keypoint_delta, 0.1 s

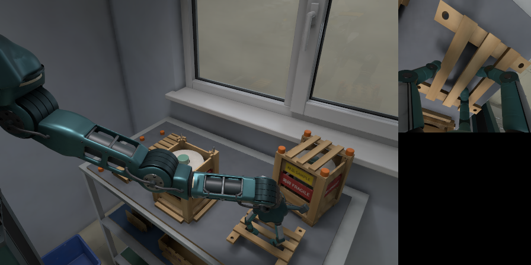R 184 707 529, 0 100 0, -63 0 -78, 64, tips 0 -58 152, 28 16 150, -27 16 149. Base. Camera 775, -2 53 85, 100 4 0

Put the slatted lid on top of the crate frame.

R500481500491500488510500512t500544489i491477492m510477493 B500500500
